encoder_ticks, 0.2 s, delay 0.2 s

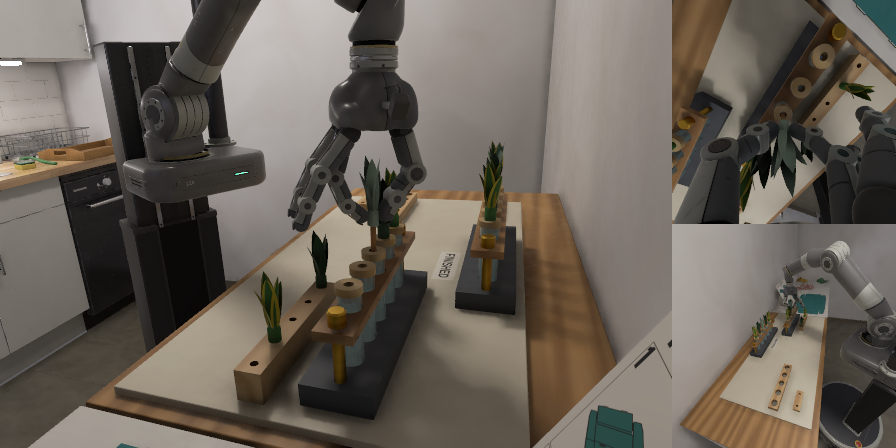R joints -21 41 -32 76 -4 83 83, 699 1 205, -2 -4 -100, -48 -87 4, 12, tips 0 -19 175, 30 101 173, 0 16 177, -30 101 174. Torso joints 811. Camera 1143 -422 380, -74 60 -30, 64 77 -5
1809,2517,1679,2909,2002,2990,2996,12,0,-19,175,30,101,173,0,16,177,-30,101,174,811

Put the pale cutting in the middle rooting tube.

1809,2523,1681,2916,2012,2974,3000,0,0,-15,174,30,101,173,0,11,175,-30,100,174,811
